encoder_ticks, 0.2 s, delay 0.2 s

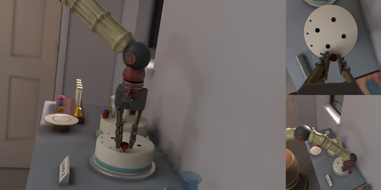R joints 56 39 18 65 8 60 -110, 465 -574 123, 8 10 -99, 76 -65 0, 24. Torso joints 248. Base. Camera -106 -1398 509, 58 78 -22, 81 -56 15
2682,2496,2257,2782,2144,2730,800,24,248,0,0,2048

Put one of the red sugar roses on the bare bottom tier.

2683,2499,2263,2786,2144,2716,798,19,248,0,0,2048
